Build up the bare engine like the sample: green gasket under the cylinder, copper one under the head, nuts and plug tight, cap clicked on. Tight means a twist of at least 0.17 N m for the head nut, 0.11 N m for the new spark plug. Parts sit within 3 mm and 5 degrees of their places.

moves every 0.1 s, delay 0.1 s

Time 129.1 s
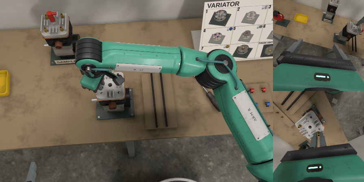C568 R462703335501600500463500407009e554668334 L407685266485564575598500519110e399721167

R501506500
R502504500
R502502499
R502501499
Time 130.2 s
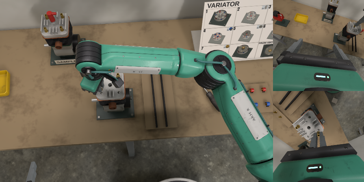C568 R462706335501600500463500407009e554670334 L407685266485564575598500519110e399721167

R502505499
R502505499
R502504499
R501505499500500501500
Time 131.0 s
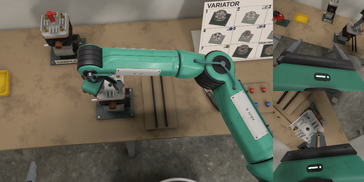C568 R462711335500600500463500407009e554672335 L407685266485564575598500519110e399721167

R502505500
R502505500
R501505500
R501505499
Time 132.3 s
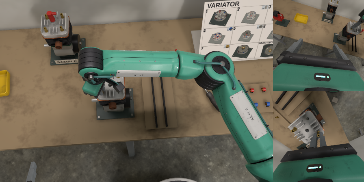C568 R462714335500600500461500408009e555674335 L407685266485564575598500519110e399721167

R502499500500560500500
R502499500500561500500
R502499500500562500500
R502499500500562499500
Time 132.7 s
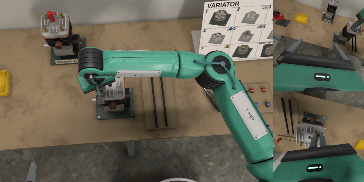C568 R462714335500600500405500468009e555673335 L407685266485564575598500519110e399721167

R502499500500563499500
R502499500500562500500
R503499500500561500500
R503499500500562500500
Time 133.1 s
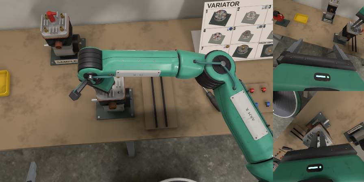C568 R462714335500600500416500554009e555672335 L407685266485564575598500519110e399721167

R503499500500561500500
R503499500500561500500
R503499500500562499500e498493497
R503499499499562499500
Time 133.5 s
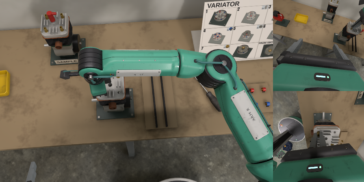C568 R462714335499600500487500599009e555670335 L407685266485564575598500519110e399721167

R503499499499562499500
R503499499500562500500
R503499499500561500500
R503499499499561499500
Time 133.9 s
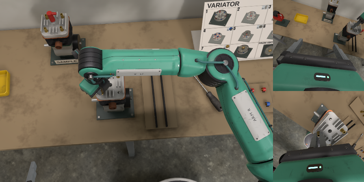C568 R462714335499600500569500572009e556667334 L407685266485564575598500519110e399721167

R503499499499562499500
R502499498500561500500
R502499498500561500500
R502499498499561500500
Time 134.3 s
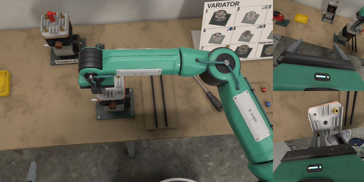C568 R462714335499600501600501493009e556665334 L407685266485564575598500519110e399721167

R502499498499562500500e498491496
R502499498499558500500
R502499499500537499500
hold
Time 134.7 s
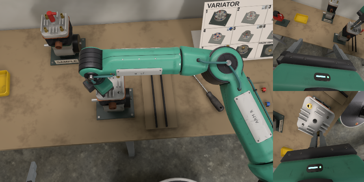C568 R462714335499600501562501422009e556661333 L407685266485564575598500519110e399721167

R501499499500502500500
hold
R501499499500500500515
R501499499500500500508
R502499499500497501500
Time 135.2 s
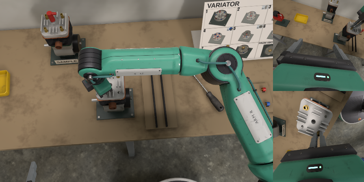C568 R462714335500600501558500419013e556661332 L407685266485564575598500519110e399721167

R502499499500476501500
R502499500500453500500
R501499500500441500500
R501499500500439500500
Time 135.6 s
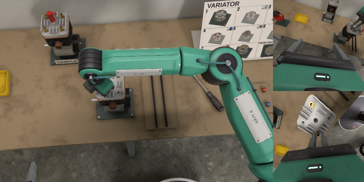C568 R462714335500600500581500442017e556662333 L407685266485564575598500519110e399721167

R502499500500440500500
R502500500500439500500
R502499500500439501500
R502500499500439501500
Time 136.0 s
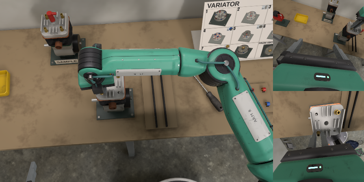C568 R462714335500600500597500525017e556666334 L407685266485564575598500519110e399721167

R502499499500440500500
R502499499500439500500
R501499500500439501500
R501500500500440501500
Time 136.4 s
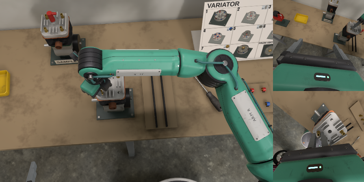C568 R462714335500600500543500590017e555668334 L407685266485564575598500519110e399721167

R502499500500440500500e497503499
R502499500501439500500
R502499500501439501500
R501499499500439501500
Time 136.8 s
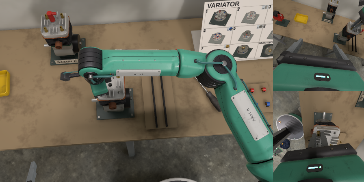C568 R462714335500600500459500591017e555670335 L407685266485564575598500519110e399721167

R502499500500439500500
R501500499500439500500
R501500499500439500500
R502499500500439500500
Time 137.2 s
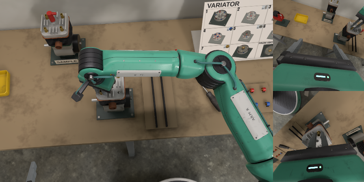C568 R462714335500600500404500527017e555672335 L407685266485564575598500519110e399721167

R502498500500439500500
R502499500500440500500
R501500500500440500500
R501500500500443500483
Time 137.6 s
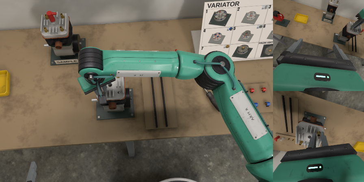C568 R462714335500600500417500444017e555674335 L407685266485564575598500519110e399721167

R501499499500463501500
R502499499500490500500
R502499500500522500500
R502499500500546500500
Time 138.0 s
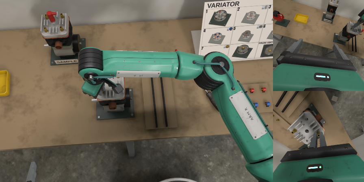C568 R462714335500600500457500410009e554675335 L407685266485564575598500519110e399721167

R502499500500558500500e500495499
R502499500500561500500
R502499500500561500500
R502499500500561500500
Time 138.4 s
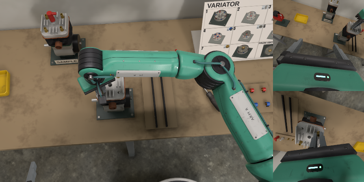C568 R462714335500600500407500463009e555673335 L407685266485564575598500519110e399721167

R502499499500560500500
R502499499500561500500
R502499499500561500500
R502499499500561500500
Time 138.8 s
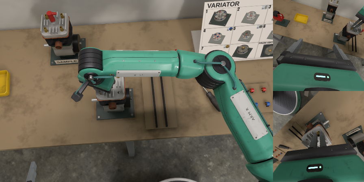C568 R462714335500600500412500547009e555672335 L407685266485564575598500519110e399721167

R502499499500560500500
R502499499499561500500
R502499499499561500500
R502499499500561500500
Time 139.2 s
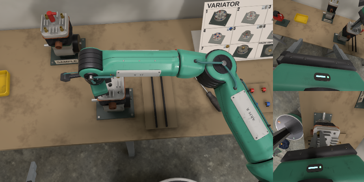C568 R462714335500600500479500598009e555670335 L407685266485564575598500519110e399721167

R502499499500560499500e499493497
R502499499499560499500
R502499499499562500500
R502499499500561500500
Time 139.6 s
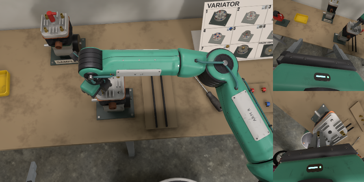C568 R462714335500600500562500579009e556668335 L407685266485564575598500519110e399721167

R502499499500560500500
R502499499500560499500
R502499499499561499500
R502499499499560500500
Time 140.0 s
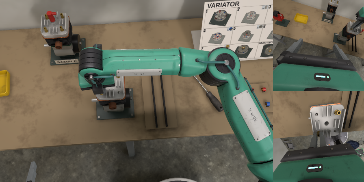C568 R462714335499600500599501514009e556665334 L407685266485564575598500519110e399721167

R502499499500560500500
R502499499500557500500
R502499499500537500500
R502499499500515500500
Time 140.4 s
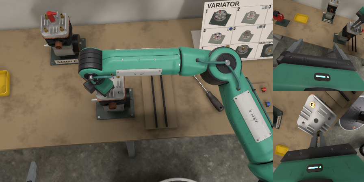C568 R462714335499600500575501434009e556662333 L407685266485564575598500519110e399721167

hold
hold
R502499499500500500515
R502499499500496500508
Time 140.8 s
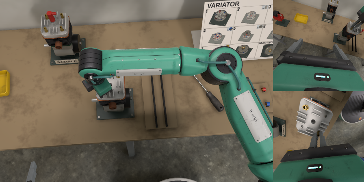C568 R462714335499600501558501418009e556662333 L407685266485564575598500519110e399721167

R502499500500476500500
R502499500500453500500
R501499500500441500500e497506500
R501499500500439500500
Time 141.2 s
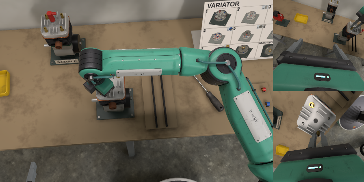C568 R462714335500600500581500441017e556663334 L407685266485564575598500519110e399721167

R501499500500439500500
R502499500500439500500
R502499499500440501500
R502499499500439501500
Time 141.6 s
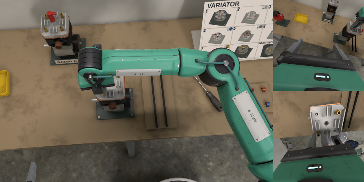C568 R462714335500600500597500525017e555666334 L407685266485564575598500519110e399721167

R502499500500439501500
R501499500501439500500
R501499500501439500500
R501499499500438500500
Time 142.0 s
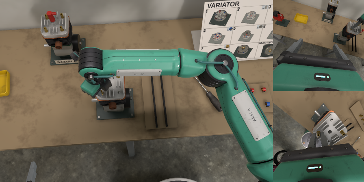C568 R462714335500600500544500590017e555669335 L407685266485564575598500519110e399721167

R502499500499439500500
R502499500500439501500
R502499500500439501500
R502499499500439500500
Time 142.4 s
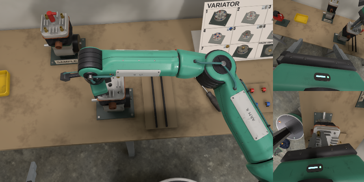C568 R462714335500600500459500591017e555671335 L407685266485564575598500519110e399721167

R501499499500439500500
R501499500500440500500
R502499500500439500500
R502499500500439501500e499501500
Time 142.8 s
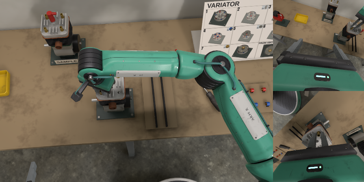C568 R462714335500600500407500538017e554673335 L407685266485564575598500519110e399721167

R502499499500439501500
R502499500500439500500
R501499499500439500500
R501499500500443500483
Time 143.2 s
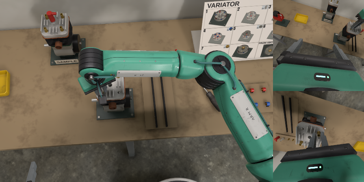C568 R462714335500600500417500444017e555673335 L407685266485564575598500519110e399721167

R502499500500464500500
R502499500500490500500
R502499500500522500500
R502499500500546500500
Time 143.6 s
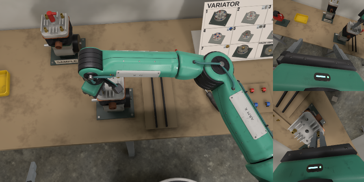C568 R462714335500600500457500410009e554674335 L407685266485564575598500519110e399721167

R502499500500559500500
R502499500500561500500
R502499500500561500500
R502499500500561500500
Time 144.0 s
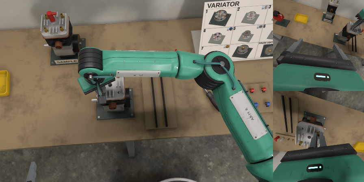C568 R462714335500600500407500463009e555674335 L407685266485564575598500519110e399721167

R502499500500561500500
R502499500500561499500
R503499500500561499500
R503499500500560500500
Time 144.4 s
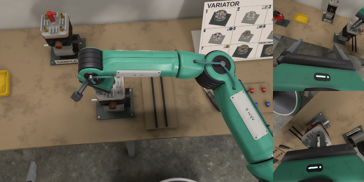C568 R462714335500600500412500547009e555672335 L407685266485564575598500519110e399721167

R503499500500561500500e499492498
R503499500500561499500
R503499499500561499500
R503499499500561499500
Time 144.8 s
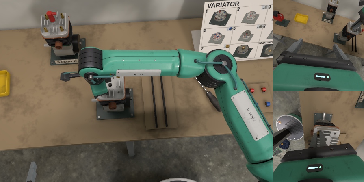C568 R462714335500600500480500598009e555670335 L407685266485564575598500519110e399721167

R503499499500560500500
R503499499500561500500
R503499499499561499500
R503499499499561499500
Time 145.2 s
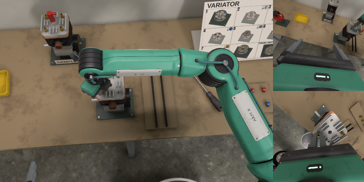C568 R462714335499600500561500579009e556667335 L407685266485564575598500519110e399721168

R502499499499561499500
R502499499500561500500
R502499499500561500500
R502499499500561500500
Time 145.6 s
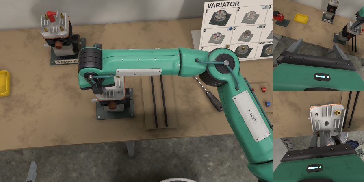C568 R462714335499600500600501503009e556665334 L407685266485564575598500519110e399721168

R502499499499561500500
R502499499499557500500
R502499499500537500500
hold
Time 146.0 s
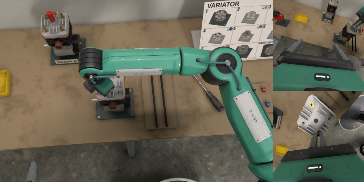C568 R462714335499600500568501427009e556662333 L407685266485564575598500519110e399721167

hold
hold
R502499499500500500514
R502499499500497500508
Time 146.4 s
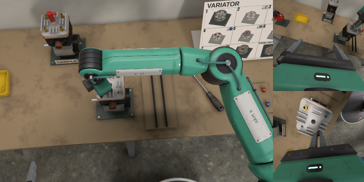C568 R462714335499600501558501419009e556662333 L407685266485564575598500519110e399721167

R502499499500476500500
R501499500500453500500
R501500500500441500500
R501499500500440500500
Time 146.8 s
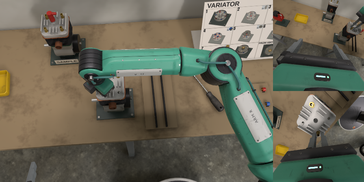C568 R462714335500600500581501442017e556663333 L407685266485564575598500519110e399721167

R502499500500439500500
R502499500500439500500
R502500499500439501500
R501499500500439501500
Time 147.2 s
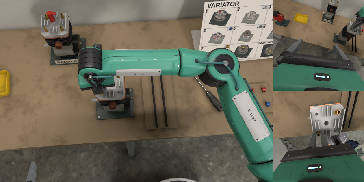C568 R462714335500600500597500525017e555667334 L407685266485564575598500519110e399721167

R502499500500439501500
R502499499501439500500e498504500
R502499499501439500500
R501499499500439500500
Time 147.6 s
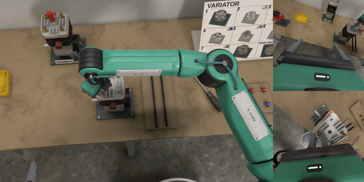C568 R462714335500600500543500590017e556669335 L407685266485564575598500519110e399721167

R501499500500439500500
R502499500500439501500
R502499500500439501500
R502499500500439500500
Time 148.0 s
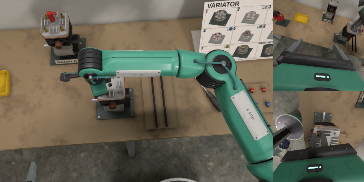C568 R462714335500600500459500591017e555671335 L407685266485564575598500519110e399721167

R501499500500440500500
R501499499500439500500
R502499500500440500500
R502499500500439500500
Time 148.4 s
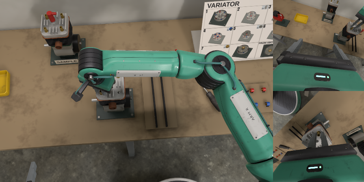C568 R462714335500600500404500527017e555673335 L407685266485564575598500519110e399721167

R502499500500440500500
R501499499500439500500
R501499499500438501500
R501499500500443501483
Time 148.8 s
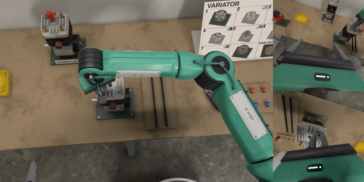C568 R462714335500600500417500444017e554674335 L407685266485564575598500519110e399721167

R502499500500463500500
R502499500500490500500
R502499500500522500500
R502499500500546500500e498494498
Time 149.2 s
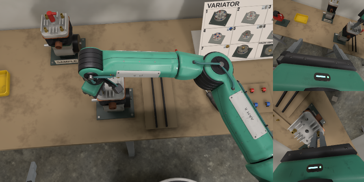C568 R462714335500600500457500410009e554675336 L407685266485564575598500519110e399721167

R502499500500559500500
R502499500500561500500
R502499500500560500500
R502499500500560500500
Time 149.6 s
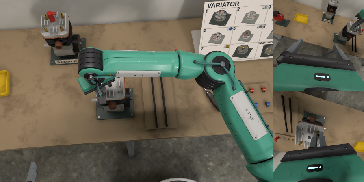C568 R462714335500600500407500463009e555673335 L407685266485564575598500519110e399721168

R502499500500561500500
R502499500500561500500
R502499500500561500500
R502499500500561500500
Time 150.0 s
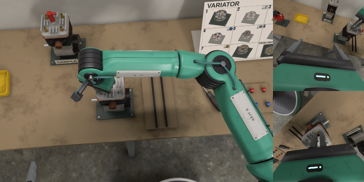C568 R462714335500600500412500547009e555672335 L407685266485564575598500519110e399721168

R503499500499561500500
R503499499499561500500
R503499499500561499500
R503499499500561499500
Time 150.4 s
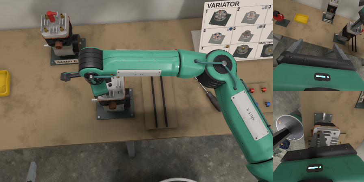C568 R462714335499600500480500598009e556670335 L407685266485564575598500519110e399721168

R502499499500560499500
R502499499499560500500
R502499499499561500500
R502499499500561500500
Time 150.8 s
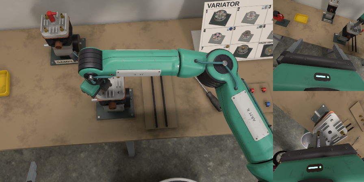C568 R462714335500600500553500585009e556668335 L407685266485564575598500519110e399721168

R502499499500561499500
R502499499499560499500
R502499499499560500500
R502499499500561500500e499491497
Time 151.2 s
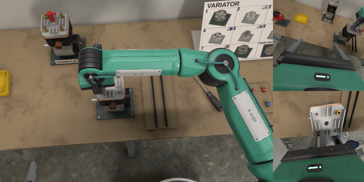C568 R462714335500600500600500503009e556666334 L407685266485564575598500519110e399721168

R502499499500562500500
R502499499500556500500
R502499499500536500500
R502499499500515500500
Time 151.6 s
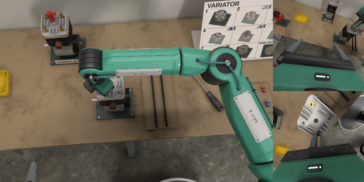C568 R462714335499600500568501427009e556662333 L407685266485564575598500519110e399721167

hold
hold
R502499499500500500514
R502499499500496500508
